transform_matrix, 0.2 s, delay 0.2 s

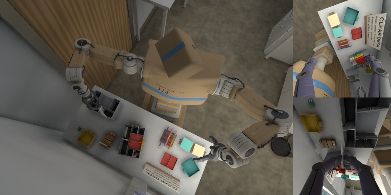R 278 -449 231, 26 34 -90, -94 32 -15, 0, tips 0 -5 145, 0 7 146. L 370 211 384, -9 -27 -96, 90 -43 3, 126, tips 0 75 146, 0 -74 147. Base. Camera 464 -69 1316, -29 -8 -95, -26 97 0
right matrix: -0.240 -0.935 0.260 0.278 -0.885 0.321 0.337 -0.449 -0.399 -0.149 -0.905 0.231; gripper: 0.000; thumb: 0.000 -0.005 0.145; index: 0.000 0.007 0.146
left matrix: 0.420 0.902 -0.095 0.370 0.863 -0.430 -0.267 0.211 -0.281 0.030 -0.959 0.384; gripper: 0.126; thumb: 0.000 0.075 0.146; index: 0.000 -0.074 0.147
base: 0.000 0.000 0.000

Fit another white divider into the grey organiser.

right matrix: -0.219 -0.944 0.246 0.236 -0.960 0.253 0.117 -0.476 -0.172 -0.211 -0.962 0.243; thumb: 0.000 0.029 0.118; index: 0.000 -0.042 0.100
left matrix: 0.421 0.902 -0.093 0.370 0.863 -0.430 -0.267 0.211 -0.281 0.032 -0.959 0.384
